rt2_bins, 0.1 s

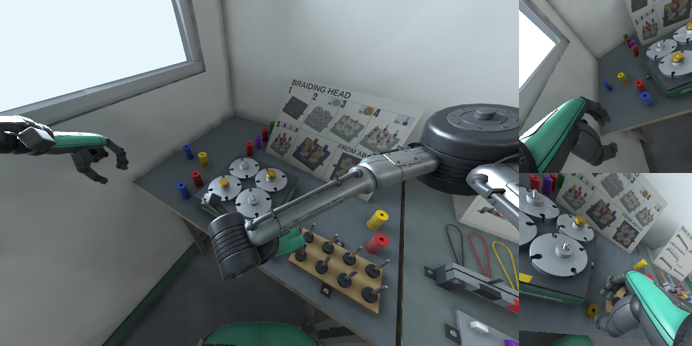R 327 -33 53, 0 -1 -100, 67 -74 0, 34, tips 15 22 124, 24 71 126, 6 71 125, -10 40 66, -21 40 59. L 467 388 157, 0 0 -100, -96 26 0, 38, tips 15 -20 124, 24 -73 125, 6 -73 126, -10 -40 66, -21 -39 60. Base. Head 1 36. Camera 155 2 469, 71 1 -71, 2 -100 0

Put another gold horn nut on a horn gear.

0 126 130 126 128 128 128 166 128 128 128 128 128 128 128 128 128 128 128 128 128 128 128 128 128 128 128 128 128 153 128 128 128 128 128 128 128 128 128 128 128 128 128 128 128 128 128 128 128 128
